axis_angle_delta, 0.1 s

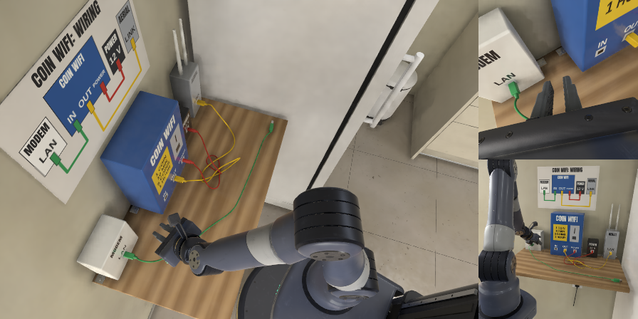R 528 156 95, 78 -6 -63, -4 -100 4, 18. Camera 232 288 988, 23 -43 -87, -84 -53 4

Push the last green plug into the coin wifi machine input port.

position: -1.2 -5.8 0.2; rotation: -0.20 0.03 -0.98 7.1
